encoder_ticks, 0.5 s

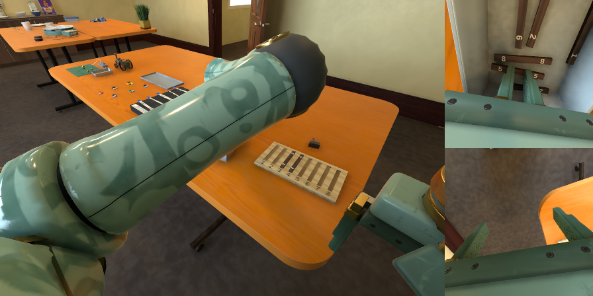R joints 130 14 -86 111 -107 112 -119, 438 -2 887, 0 -1 -100, 0 100 -1, 110. L joints 129 -14 116 90 48 82 16, 573 439 761, -1 0 -100, 94 33 0, 16. Torso joints 109. Camera 241 64 1146, 52 58 -63, 75 -66 0
3527,2208,1065,3309,827,3321,696,110,3517,1891,3363,3077,2599,2986,2229,16,109

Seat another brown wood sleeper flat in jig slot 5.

3526,2208,1065,3307,827,3321,695,110,3504,1906,3358,3037,2594,2995,2247,16,109
